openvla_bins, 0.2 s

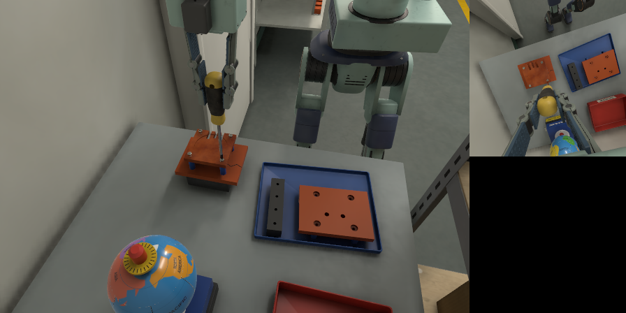R -32 -107 521, 3 67 74, 96 19 -20, 31. Base. Camera 589, -3 -66 -75

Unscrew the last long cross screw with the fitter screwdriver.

127 128 128 130 180 186 40 128 128 128
